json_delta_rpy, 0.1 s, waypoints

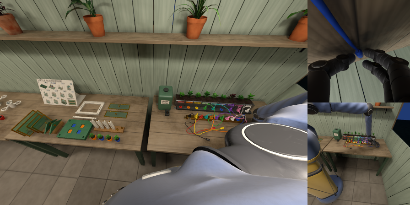R 113 -1181 864, -28 -78 -56, 79 -52 33, 17, tips 0 -19 175, 15 20 177, -15 20 178. Base. Camera 123 -41 1736, 61 -26 -75, -40 -92 -1

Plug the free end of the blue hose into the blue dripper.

{"arm": {"position": {"x": 2.5, "y": -0.5, "z": -2.2}, "rotation": {"roll": 0.6, "pitch": -0.5, "yaw": 0.0}, "grip": 0.00, "thumb": {"thumb_x": 0.0, "thumb_y": 15.7, "thumb_z": -7.1}, "index": {"index_x": 0.0, "index_y": -13.4, "index_z": -5.1}, "middle": {"middle_x": 0.0, "middle_y": -14.7, "middle_z": -5.8}}, "base": {"forward": 0.1, "left": 0.0, "turn_left": 0.0}}
